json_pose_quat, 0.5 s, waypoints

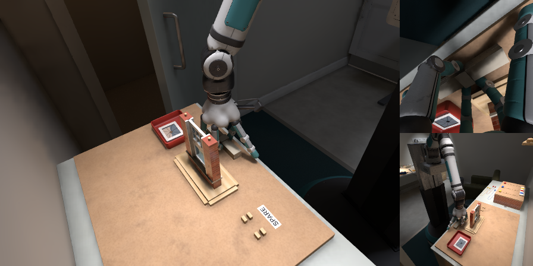R 574 -148 37, 0 0 -100, 98 22 0, 27, tips 0 -23 146, 104 -34 137, 12 17 146, -12 17 146, -104 -34 137. Camera 747 347 551, -16 -72 -67, -94 31 -11
{"arm": {"position": [0.574, -0.148, 0.037], "rotation": [0.000, -0.626, -0.779, -0.002], "gripper": 0.027, "thumb": [0.000, -0.023, 0.146], "index": [0.104, -0.034, 0.137], "middle": [0.012, 0.017, 0.146], "ring": [-0.012, 0.017, 0.146], "little": [-0.104, -0.034, 0.137]}}

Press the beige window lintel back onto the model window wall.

{"arm": {"position": [0.576, -0.146, 0.106], "rotation": [0.000, -0.625, -0.781, 0.000], "gripper": 0.012, "thumb": [0.000, -0.010, 0.140], "index": [0.101, -0.032, 0.140], "middle": [0.005, 0.007, 0.141], "ring": [-0.006, 0.008, 0.141], "little": [-0.101, -0.033, 0.140]}}
